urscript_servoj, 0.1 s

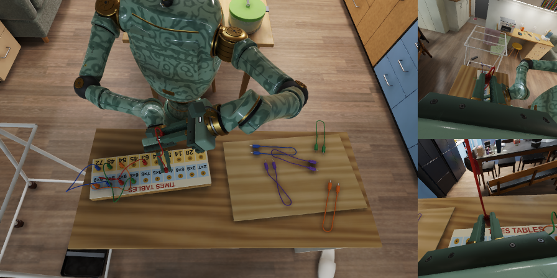R joints 72 3 -82 96 36 -76 -96, 522 165 1040, 71 51 -48, 59 -81 1, 13. L joints 106 56 -65 86 -78 85 -57, 531 208 1334, 30 -81 -50, -94 -34 -1, 12. Torso joints 352. Base. Camera 763 375 1849, -45 -12 -89, -33 94 4
servoj([1.2646, 0.0474, -1.4372, 1.6779, 0.6209, -1.3235, -1.6739]) # right
rq_move(226) # right
servoj([1.8525, 0.9697, -1.1348, 1.5074, -1.3583, 1.4909, -0.9920]) # left
rq_move(227) # left
set_torso([0.352])
set_base([0.000, 0.000, 0.0000])

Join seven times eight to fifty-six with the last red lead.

servoj([1.2504, 0.0692, -1.4369, 1.7380, 0.6218, -1.3677, -1.6490]) # right
rq_move(255) # right
servoj([1.8249, 0.9651, -1.1345, 1.5331, -1.3596, 1.4500, -0.9717]) # left
rq_move(254) # left
